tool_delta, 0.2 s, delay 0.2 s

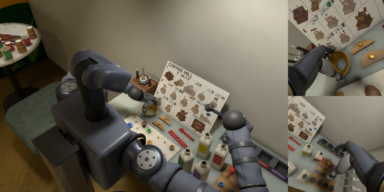R 344 800 590, 0 100 0, 70 0 71, 96, tips 15 -12 123, 21 106 124, 4 106 125, -13 107 122, -28 104 102. L 21 1097 1018, 0 100 -1, -71 -1 -70, 94, tips 15 11 123, 21 -99 125, 4 -97 125, -13 -93 122, -28 -91 108. Base. Camera 1939, -1 70 72, 100 1 0

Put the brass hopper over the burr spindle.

R500500500 L499499469500500500486t500484504i499509501m501507500r500501500l500498499 B500500500
